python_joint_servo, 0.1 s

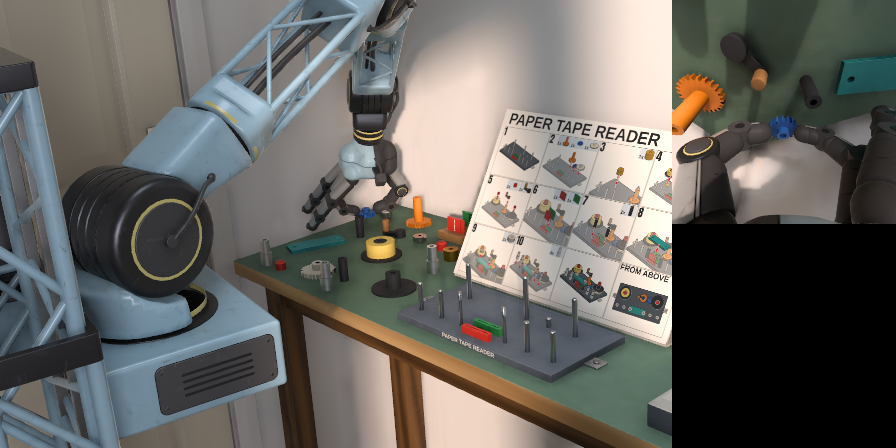R joints -15 59 41 82 -36 38 -100, 682 584 32, 5 31 -95, -95 31 5, 26, tips 0 -27 158, 30 115 165, 0 22 160, -30 114 166. Torso joints 459. Base. Camera -195 -1006 621, 43 85 -32, 87 -48 -9
arm.servo_j([-0.259, 1.031, 0.719, 1.423, -0.632, 0.662, -1.739])
arm.gripper.move(0.026)
arm.move_thumb(0.000, -0.027, 0.158)
arm.move_index(0.030, 0.115, 0.165)
arm.move_middle(0.000, 0.022, 0.160)
arm.move_ring(-0.030, 0.114, 0.166)
torso.move(0.459)
base.move(0.000, 0.000, 0.000)

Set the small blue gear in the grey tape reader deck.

arm.servo_j([-0.163, 0.957, 0.761, 1.531, -0.609, 0.655, -1.776])
arm.gripper.move(0.011)
arm.move_thumb(0.000, -0.025, 0.157)
arm.move_index(0.030, 0.112, 0.167)
arm.move_middle(0.000, 0.020, 0.159)
